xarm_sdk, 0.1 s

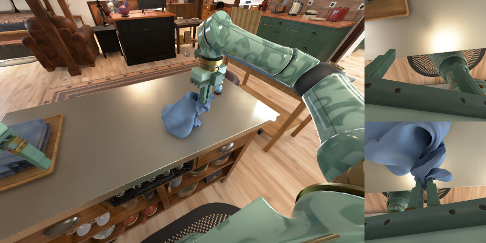R 478 -288 1060, 1 0 -100, 15 -99 0, 7. L 427 237 1080, -1 -1 -100, -33 -94 1, 110. Base. Head -26 46. Camera 150 -35 1354, 63 -30 -72, -44 -90 0
right.set_servo_cartesian([478.1, -288.2, 1060.0, -179.8, -0.5, 8.7])
right.set_gripper_position(58)
left.set_servo_cartesian([427.2, 237.1, 1079.6, 179.6, 0.3, -19.5])
left.set_gripper_position(850)
base.move(0.0, 0.0, 0.0)
head.move(-25.9, 45.7)

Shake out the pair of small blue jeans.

right.set_servo_cartesian([481.2, -278.3, 1091.1, -179.8, -0.5, 9.7])
right.set_gripper_position(61)
left.set_servo_cartesian([427.0, 237.0, 1079.5, 179.5, 0.3, -19.4])
base.move(-0.2, 0.1, 0.0)
head.move(-25.8, 45.7)
